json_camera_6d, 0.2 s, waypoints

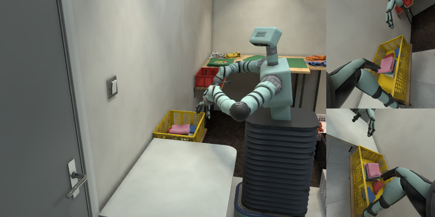R 332 -69 2168, 0 94 35, -92 14 -38, 81, tips 13 -10 103, 18 89 104, 4 89 105. L 246 39 1899, 2 92 39, 55 32 -77, 81, tips 12 11 103, 18 -89 104, 3 -89 106. Base. Camera 997, -3 -93 -36
{"right": {"position": [0.332, -0.069, 2.168], "rotation": [0.402, 0.320, -0.858, -0.916, 0.139, -0.377], "gripper": 0.081, "thumb": [0.013, -0.010, 0.103], "index": [0.018, 0.089, 0.104], "middle": [0.004, 0.089, 0.105]}, "left": {"position": [0.246, 0.039, 1.899], "rotation": [0.834, -0.227, 0.502, 0.551, 0.318, -0.772], "gripper": 0.081, "thumb": [0.012, 0.011, 0.103], "index": [0.018, -0.089, 0.104], "middle": [0.003, -0.089, 0.106]}, "base": [0.000, 0.000, 0.000]}

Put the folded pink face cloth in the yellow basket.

{"done": true}
